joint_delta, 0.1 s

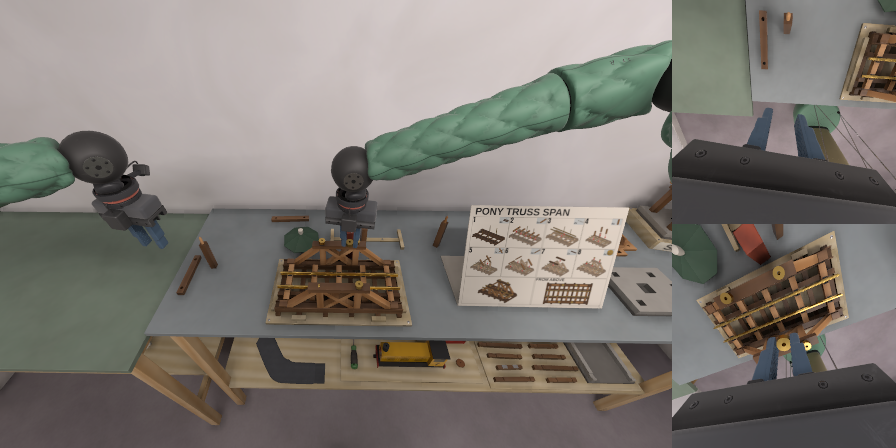R joints 108 30 -116 123 93 -67 -82, 597 -18 1112, 1 -1 -100, -15 -99 0, 18. L joints 120 82 -123 132 90 -84 -140, 540 426 1161, 0 0 -100, -15 -99 0, 32. Torso joints 834. Base. Head 1 43. Camera 145 6 1598, 73 2 -69, 3 -100 0

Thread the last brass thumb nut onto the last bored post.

R491467510515489504458482 L499500500500499501500500 T501 B500500500 E499500
